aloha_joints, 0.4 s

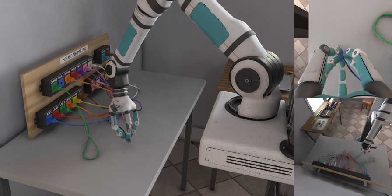R joints 19 46 103 12 50 18, 493 -108 52, -24 25 -94, 65 -67 -35, 14, tips 0 -23 147, 12 -3 145, 7 8 143, -9 8 143, -14 -3 146. Torso joints 731. Base. Camera 72 907 707, 29 -86 -41, -94 -33 3
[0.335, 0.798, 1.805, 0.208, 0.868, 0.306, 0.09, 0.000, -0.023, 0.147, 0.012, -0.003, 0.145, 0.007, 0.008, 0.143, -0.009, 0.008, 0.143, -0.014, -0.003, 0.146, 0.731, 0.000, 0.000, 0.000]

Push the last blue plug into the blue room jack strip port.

[0.434, 0.696, 1.879, 0.417, 0.862, 0.581, 0.13, 0.000, 0.008, 0.125, -0.026, 0.009, 0.109, -0.014, -0.020, 0.112, 0.013, -0.018, 0.113, 0.025, 0.007, 0.110, 0.731, 0.000, 0.000, 0.000]
